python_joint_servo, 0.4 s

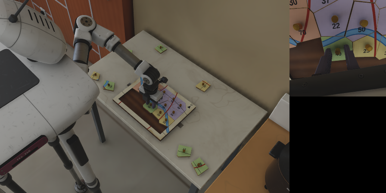R joints -51 101 109 133 95 69 -86, 579 -69 31, 1 0 -100, 9 -100 0, 29. Torso joints 632. Base. Camera -13 -636 1223, 41 42 -81, 71 -71 -1
arm.servo_j([-0.890, 1.758, 1.903, 2.316, 1.663, 1.198, -1.507])
arm.gripper.move(0.029)
torso.move(0.632)
base.move(0.000, 0.000, 0.000)

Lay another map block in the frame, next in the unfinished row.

arm.servo_j([-0.909, 1.778, 1.873, 2.328, 1.632, 1.207, -1.495])
arm.gripper.move(0.030)
